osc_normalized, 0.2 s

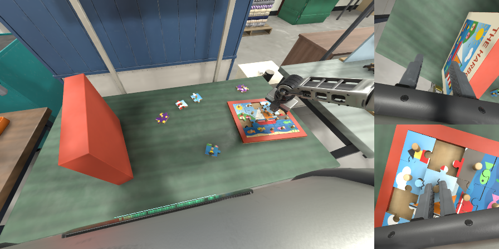R 446 -542 47, 18 -36 -91, -90 -44 0, 10. L 410 399 347, 0 0 -100, 38 -92 0, 44. Base. Head -11 56. Camera 110 -14 543, 55 -11 -83, -19 -98 0

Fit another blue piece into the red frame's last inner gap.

[0.011, -0.002, -0.009, 0.000, 0.001, -0.015, 0.99, 0.000, 0.000, 0.000, 0.000, 0.000, 0.000, 0.20, 0.000, 0.000, 0.000, 0.000, 0.000]
